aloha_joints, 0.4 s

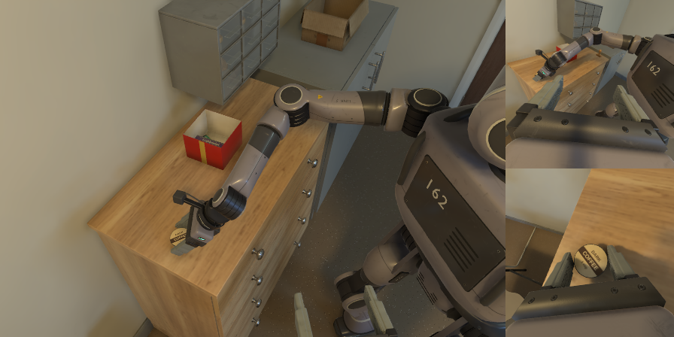R joints 84 33 -104 77 -134 59 81, 644 -257 24, 61 -20 -76, -30 -95 1, 64. L joints 60 34 -28 95 -57 84 -40, 427 99 323, -19 -94 -28, -98 19 4, 94. Torso joints 377. Camera 603 270 864, -18 -63 -75, -96 28 0
[1.055, 0.595, -0.495, 1.653, -0.995, 1.464, -0.706, 1.00, 1.459, 0.573, -1.811, 1.345, -2.332, 1.030, 1.405, 0.68, 0.377]

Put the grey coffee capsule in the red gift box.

[1.055, 0.595, -0.495, 1.655, -0.995, 1.463, -0.705, 1.00, 1.477, 0.603, -1.805, 1.384, -2.324, 1.046, 1.398, 0.48, 0.377]
